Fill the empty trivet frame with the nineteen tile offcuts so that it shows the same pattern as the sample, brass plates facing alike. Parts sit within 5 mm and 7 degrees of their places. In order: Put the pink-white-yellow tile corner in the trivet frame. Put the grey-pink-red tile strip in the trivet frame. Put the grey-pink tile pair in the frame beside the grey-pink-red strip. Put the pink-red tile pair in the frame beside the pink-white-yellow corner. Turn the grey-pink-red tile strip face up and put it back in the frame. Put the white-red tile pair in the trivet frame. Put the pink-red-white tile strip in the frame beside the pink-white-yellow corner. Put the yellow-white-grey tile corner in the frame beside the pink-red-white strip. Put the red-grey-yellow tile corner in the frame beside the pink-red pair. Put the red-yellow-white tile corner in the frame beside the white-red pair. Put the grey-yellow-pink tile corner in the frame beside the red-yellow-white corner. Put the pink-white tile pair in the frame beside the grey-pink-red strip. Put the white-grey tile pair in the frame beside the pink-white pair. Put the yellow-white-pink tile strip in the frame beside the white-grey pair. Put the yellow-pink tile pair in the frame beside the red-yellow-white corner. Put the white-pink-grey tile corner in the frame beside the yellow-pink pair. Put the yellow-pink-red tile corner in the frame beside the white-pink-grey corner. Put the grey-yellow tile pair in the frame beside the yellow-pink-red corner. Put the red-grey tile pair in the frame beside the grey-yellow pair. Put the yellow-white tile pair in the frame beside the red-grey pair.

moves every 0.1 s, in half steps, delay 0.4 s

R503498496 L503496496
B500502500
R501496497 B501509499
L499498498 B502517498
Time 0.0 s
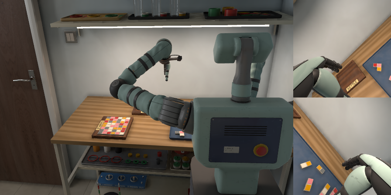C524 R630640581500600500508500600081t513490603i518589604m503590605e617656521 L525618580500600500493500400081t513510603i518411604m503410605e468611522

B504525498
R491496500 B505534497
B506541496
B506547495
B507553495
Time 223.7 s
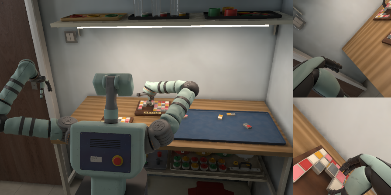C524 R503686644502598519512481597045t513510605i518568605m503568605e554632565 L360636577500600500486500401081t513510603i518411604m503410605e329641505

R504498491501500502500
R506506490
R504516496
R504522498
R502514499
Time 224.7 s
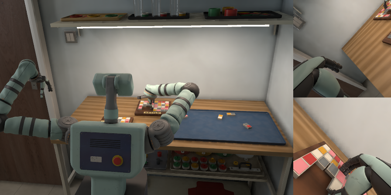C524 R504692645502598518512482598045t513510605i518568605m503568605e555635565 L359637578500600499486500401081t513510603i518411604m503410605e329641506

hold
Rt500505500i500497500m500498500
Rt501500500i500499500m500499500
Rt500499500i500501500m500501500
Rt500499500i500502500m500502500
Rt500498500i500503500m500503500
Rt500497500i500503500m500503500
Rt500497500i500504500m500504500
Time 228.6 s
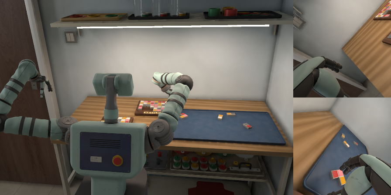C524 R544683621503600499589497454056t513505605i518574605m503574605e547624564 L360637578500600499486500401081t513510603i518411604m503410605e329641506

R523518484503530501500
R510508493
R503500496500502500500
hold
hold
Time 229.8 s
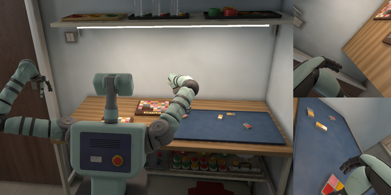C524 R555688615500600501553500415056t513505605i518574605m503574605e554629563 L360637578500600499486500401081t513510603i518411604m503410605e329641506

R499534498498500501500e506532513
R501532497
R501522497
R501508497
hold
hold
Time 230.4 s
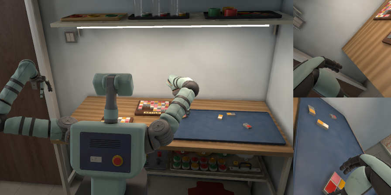C524 R554693615500600499553499415056t513505605i518574605m503574605e555633565 L360637578500600499486500401081t513510603i518411604m503410605e329641506

hold
Rt500503500i500496500m500497500
Rt500505500i500494500m500495500
Ri500494500
Rt499504500i500494500m500495500
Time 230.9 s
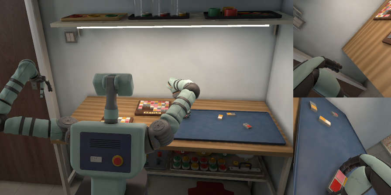C524 R554695615500600500553500415056t513505605i518573605m503574605e556634565 L360637578500600499486500401081t513510603i518411604m503410605e329641506

Rt499499500i500499500m500495500
Rt500503500i500498500m500499500
Rt501509500i500496500
Rt501512499i500495500
Rt501510499m501498499
R501490497t501510499i499492499m501496499
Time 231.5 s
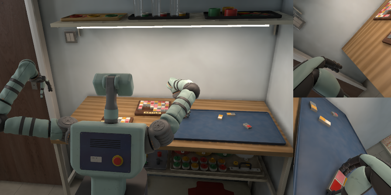C524 R554695615500600500553500415047t513509605i518567605m503568605e556634565 L360637578500600499486500401081t513510603i518411604m503410605e329641506

R499480498500498500500m500495499
R487466502500486500500
R473458509499470498500
R454462516496450497500
R441470520496436497500
R436476520498432496500
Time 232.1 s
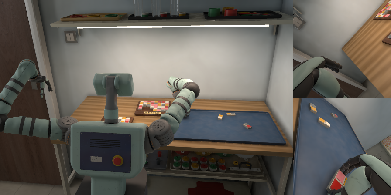C524 R553691615500600500557500418045t513510605i517567605m503568605e554631564 L360637578500600499486500401081t513510603i518411604m503410605e329641506

R435482521498430496500
R435486521498430496500
R437488522500430496500
R436490520500430496500
R436492520500430496500e491500504
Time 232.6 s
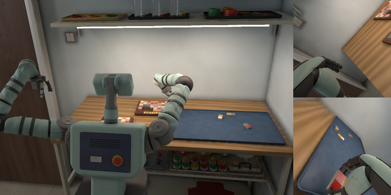C524 R538684621505600498593495464045t513510605i517567605m503568605e545624566 L359637578500600499486499401081t513510603i518411604m503410605e329641506

R439494521503432496500e498506505
R439496521503432496500e501504502
R438498520503430496500e504510504
R438500520504430498500e511514504
R439500521504430498500
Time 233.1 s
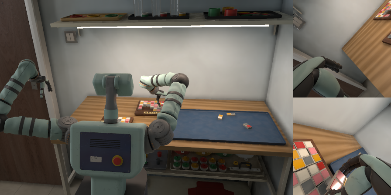C524 R520682629510599503595490530045t513510605i517567605m503568605e541621566 L359637578500600499486500401081t513510603i518411604m503410605e329641506

R439502521505430497500t499510499i501493500
R439506521506430499500
R443510520505432502500
R454516516504444503500
R470518512503460501500
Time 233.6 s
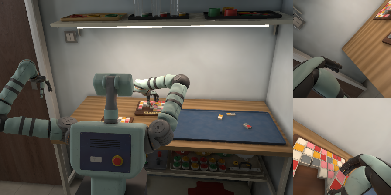C524 R501683636510599512554484583045t513510605i518567605m503568605e543624567 L359637578500600499486500401081t513510603i518411604m503410605e329641506

R486510507503480501500
R498502501501494502500
hold
hold
hold
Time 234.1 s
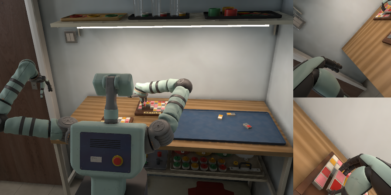C524 R490687640503598518512482598045t512510605i518567606m503568605e547630569 L360637578500600499486499401081t513510603i518411604m503410605e329641506

Rt502510499i499493499m500497500
hold
R504498498
hold
hold
hold
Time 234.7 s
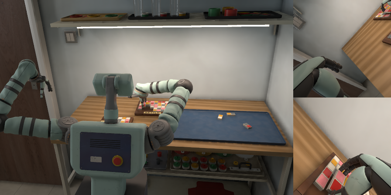C524 R490687640503598518512482598045t513510605i518567606m503568605e547631568 L359637578500600499486500401081t513510603i518411604m503410605e329641506

R501500497502502499500
R503504496
R503514496
R504522498
R502514499
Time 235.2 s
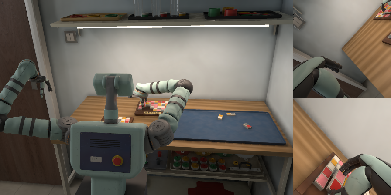C524 R490688640503598518512481597045t514510605i518567605m503568605e547631569 L360637578500600499486500401081t513510603i518411604m503410605e329641506

R499502498
R497498499
hold
hold
hold
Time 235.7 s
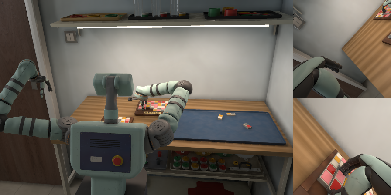C524 R490692640503598518513481597045t514510605i518567605m503568605e547632570 L360637578500600499486500401081t513510603i518411604m503410605e329641506

Rt500505500i500497500m500498500
Rt499500500i500500501m500499500
Rt500499500i500501500m500501500
R501496497t500498500i500501500m500502500
Rt500498500i500502500m500503500
Rt500497500i500503500m500503500
Rt500497500i500505500m500504500
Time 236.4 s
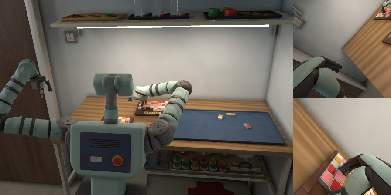C524 R490692641503598518513481597047t513508605i518568606m503568606e546633570 L359637578500600499486500401081t513510603i518411604m503410605e329641506

hold
R503496501
R502496504
R501496506
R503496505
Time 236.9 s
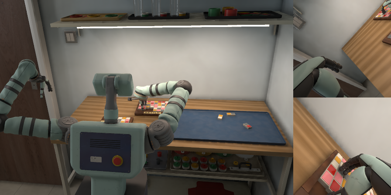C524 R490692641503598519513481597055t513505605i518573606m503573606e546633570 L359637578500600499486500401081t513510603i518411604m503410605e329641506

R503494501
R501492497t499501500
R501484497
R501478497
R515474495500504500500
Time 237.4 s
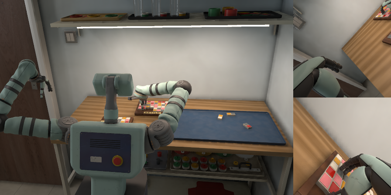C524 R490691642503598518513481597057t513504605i518574606m503574606e546633570 L359637578500600499486500401081t513510603i518411604m503410605e329641506

R542470490500512500500
R572474484498522501500
R601478479496532502500
R620484476496538500500
R624488476496540500500
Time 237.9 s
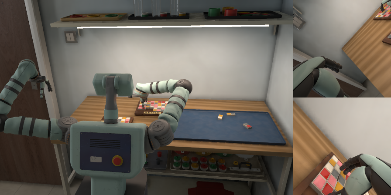C524 R494686641504598518517481597056t512505605i518574606m503574606e548630567 L359637578501600499486500401081t513510603i518411604m503410605e329641506

R624488476495540503500
R626492475495540503500
R626494475496540502500
R627494477496540502500
R627494477496540502500
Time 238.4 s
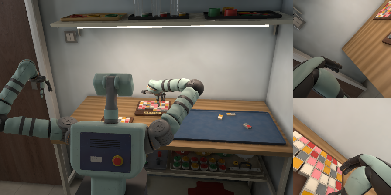C524 R525682635507599512549486586056t512505605i518574606m503574606e562627555 L360637578501600499486500401081t513510603i518411604m503410605e329641506

R626496475496540502500
R626498475496540502500
R626498475496540502500
R626500475497540504500
R626502475497538504500
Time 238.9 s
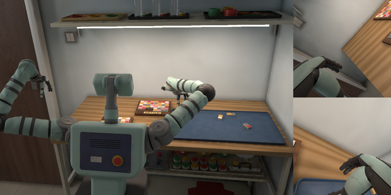C524 R560682628507600506578490562056t512505605i518574606m503574606e572629543 L360637578500600500486500401081t513510603i518411604m503410605e329641506

R626504475499538503500
R626504475499540503500
R626506475499540503500
R624510476499540503500
R609514477501534502500
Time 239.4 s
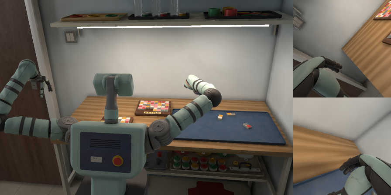C524 R594683621504600501595496530056t512505605i518574606m503574606e577633538 L360637578500600500486500401081t513510603i518411604m503410605e329641506

R585518482500526500500
R552516488500516500500
R520506495 L499498498
R504498498501502497500
hold
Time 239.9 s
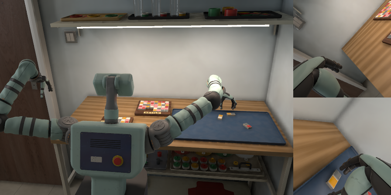C524 R625687614500600499600500497056t512505605i518574606m503574606e577639544 L360637578500600500486500401081t513510603i518411604m503410605e329641506

hold
hold
hold
R496496497
hold
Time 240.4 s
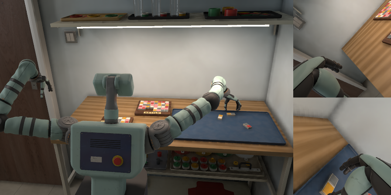C524 R628688614501600500600499494056t512505605i518574606m503574606e576640545 L360637578500600499486500401081t513510603i518411604m503410605e329641506

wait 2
R500516496
R500534496501500502500
R501530497
R499520498
hold
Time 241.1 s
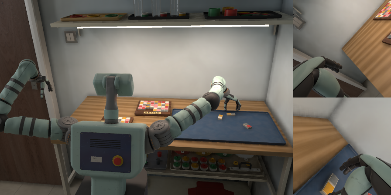C524 R627688614501600500600499494056t512505605i518574606m503574606e577641544 L360637578500600499486500401081t513510603i518411604m503410605e329641506

hold
R499496498
hold
Rt500502500m501497500
Rt500504500i500494500m501495500
